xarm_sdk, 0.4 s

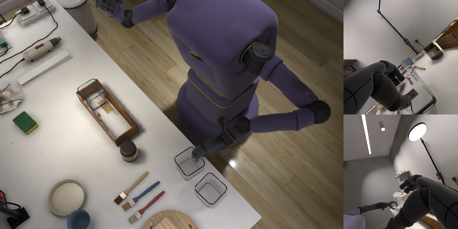R 467 -293 313, -43 87 -25, 76 50 43, 83, tips 17 -11 104, 26 92 107, 7 92 107. L 582 383 90, 53 -6 -85, -84 9 -53, 33, tips 17 -16 106, 26 -64 106, 7 -64 106. Camera 951 667 1249, -30 -38 -87, -77 64 -1
right.set_servo_cartesian([467.3, -292.9, 313.3, 119.9, -60.5, 179.9])
right.set_gripper_position(850)
right.move_thumb(16.7, -10.9, 104.2)
right.move_index(26.3, 91.8, 106.6)
right.move_middle(7.2, 91.8, 106.6)
left.set_servo_cartesian([582.0, 382.7, 89.5, -147.7, 0.0, -96.1])
left.set_gripper_position(335)
left.move_thumb(16.9, -16.3, 105.9)
left.move_index(26.3, -64.4, 106.3)
left.move_middle(7.2, -64.4, 106.3)

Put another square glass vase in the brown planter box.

right.set_servo_cartesian([467.2, -292.9, 313.3, 119.8, -60.4, 179.9])
left.set_servo_cartesian([582.0, 382.8, 89.7, -147.7, 0.0, -96.0])
left.set_gripper_position(192)
left.move_thumb(17.0, -24.2, 105.9)
left.move_index(26.3, -56.1, 106.3)
left.move_middle(7.2, -56.1, 106.3)
